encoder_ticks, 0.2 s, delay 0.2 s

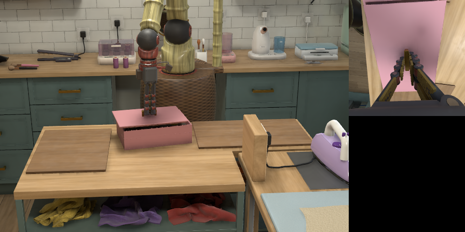R joints 13 7 36 97 -1 39 63, 528 -116 127, 0 -1 -100, 97 25 0, 11. Torso joints 271. Camera 2557 -10 829, -94 0 -34, 0 100 -1
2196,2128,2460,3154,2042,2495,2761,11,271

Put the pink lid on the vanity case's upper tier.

2182,2112,2464,3173,2048,2492,2771,0,271
